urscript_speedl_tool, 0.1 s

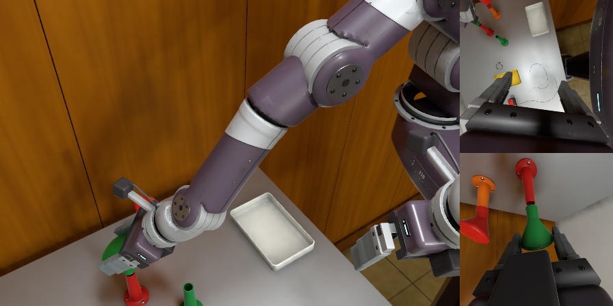R -198 712 484, -69 71 16, -22 0 -98, 63. L 206 498 333, -16 94 31, 98 11 15, 94. Camera 872, 0 70 71, 100 0 0

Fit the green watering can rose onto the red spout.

speedl(in_tool([0.012, -0.007, 0.012, 0.00, 0.00, 0.00]), a=5) # right
rq_move(109) # right
speedl(in_tool([0.000, 0.000, 0.000, 0.00, 0.00, 0.00]), a=5) # left
rq_move(0) # left
